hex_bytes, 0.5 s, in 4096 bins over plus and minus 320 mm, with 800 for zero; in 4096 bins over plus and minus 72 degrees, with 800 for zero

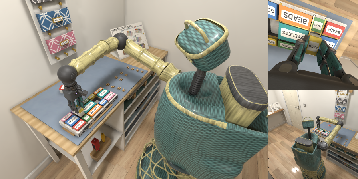R -310 648 578, 0 100 -2, -50 -2 -86, 33. Base. Camera 768, 2 66 75, 100 -3 0

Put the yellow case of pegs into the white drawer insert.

801802869800800800C0A800800800
